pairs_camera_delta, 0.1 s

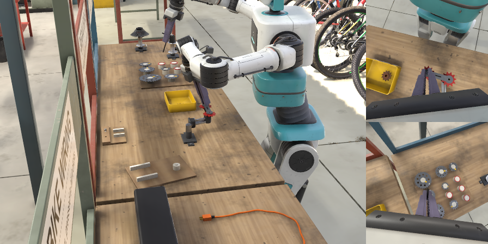R -84 -407 2263, -29 80 53, 38 -41 83, 4. L 90 -84 1837, 31 76 57, 55 35 -76, 9. Base. Camera 799, -2 -91 -42

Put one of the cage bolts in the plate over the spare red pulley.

R: position x=+0 y=+0 z=+0 grip=-4 | L: rotation rx=+0.0 ry=+0.0 rz=+0.1 grip=+15
